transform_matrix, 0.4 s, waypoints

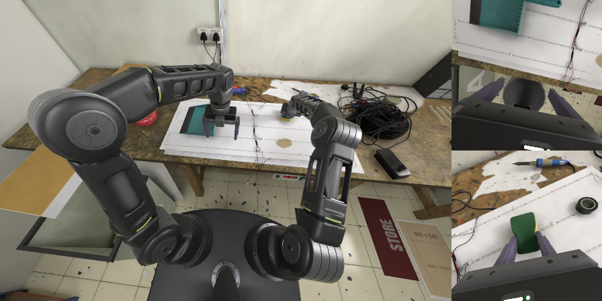R 797 -308 852, 56 -13 -82, -23 -97 0, 46. L 458 67 1013, 0 0 -100, 0 -100 0, 110. Camera 44 6 1522, 55 6 -83, 10 -99 0
right matrix: 0.795 -0.226 0.562 0.797 -0.186 -0.974 -0.129 -0.308 0.577 -0.001 -0.817 0.852; gripper: 0.046
left matrix: 1.000 0.000 -0.002 0.458 0.000 -1.000 0.001 0.067 -0.002 -0.001 -1.000 1.013; gripper: 0.110

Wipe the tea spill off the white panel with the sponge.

right matrix: 0.795 -0.226 0.563 0.798 -0.185 -0.974 -0.129 -0.307 0.578 -0.002 -0.816 0.872; gripper: 0.045
left matrix: 1.000 0.000 -0.001 0.457 0.000 -1.000 0.000 0.067 -0.001 0.000 -1.000 1.014
